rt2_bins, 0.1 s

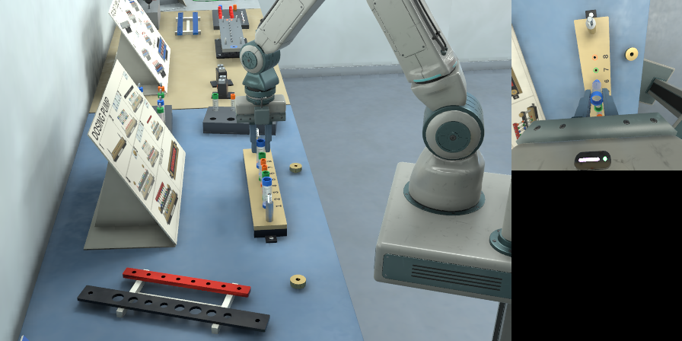R 482 -86 104, 0 -1 -100, -93 -36 0, 20. Base. Camera 64 1327 844, 26 -84 -48, -96 -29 -1

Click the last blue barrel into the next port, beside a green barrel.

0 128 128 125 128 128 128 255 128 128 128
